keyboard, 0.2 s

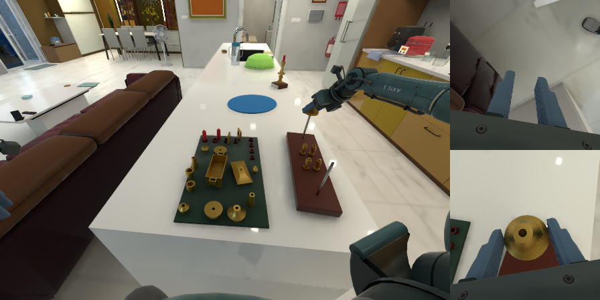R 348 308 658, -19 74 64, 96 0 29, 54. L -522 365 243, -1 100 -1, 59 0 -80, 27. Base. Head -22 38. Camera 487, 0 62 79, 100 0 0

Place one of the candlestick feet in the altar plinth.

R> f5 w1 x10
